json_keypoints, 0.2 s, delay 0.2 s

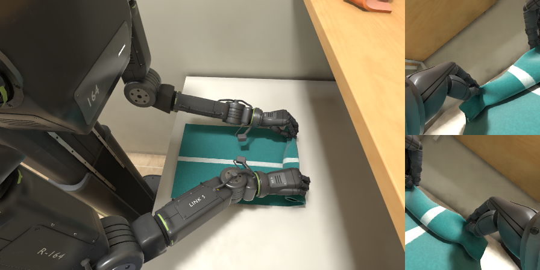R 532 -12 853, 70 19 -69, 70 6 72, 1, tips 13 31 104, 18 44 106, 3 45 108, -11 39 102, -23 40 92. L 535 144 854, 75 -16 -64, -65 3 -76, 0, tips 14 -33 104, 18 -42 105, 2 -41 107, -10 -38 102, -23 -40 92. Base. Camera 319 -258 1390, -11 57 -81, 99 12 -5
{"right": {"points": [448.5, -34.1, 936.5, 524.7, -12.2, 845.8, 539.4, -10.9, 860.9], "thumb": [13.0, 30.8, 104.3], "index": [18.4, 43.6, 106.0], "middle": [3.2, 45.4, 108.1], "ring": [-10.8, 38.8, 101.9], "little": [-23.3, 40.2, 91.7]}, "left": {"points": [444.9, 163.1, 931.0, 528.7, 144.6, 846.4, 541.6, 144.1, 861.7], "thumb": [13.9, -33.2, 104.1], "index": [18.5, -41.5, 105.3], "middle": [2.5, -40.9, 106.9], "ring": [-10.4, -38.0, 102.1], "little": [-23.3, -39.8, 92.1]}, "base": [0.0, 0.0, 0.000]}

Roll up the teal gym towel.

{"right": {"points": [436.3, -34.9, 928.4, 518.0, -12.5, 842.9, 531.1, -11.5, 858.0], "thumb": [19.2, 71.5, 77.8], "index": [14.2, 16.7, 90.4], "middle": [4.4, 28.1, 97.8], "ring": [-10.8, 39.3, 101.7], "little": [-23.1, 40.7, 91.7]}, "left": {"points": [432.3, 162.8, 927.6, 516.0, 144.4, 843.1, 528.9, 143.8, 858.3], "thumb": [19.8, -72.4, 77.3], "index": [13.9, -16.2, 90.2], "middle": [5.1, -26.6, 97.8], "ring": [-10.4, -38.6, 102.6], "little": [-23.1, -40.6, 92.0]}, "base": [0.1, 0.0, 0.000]}
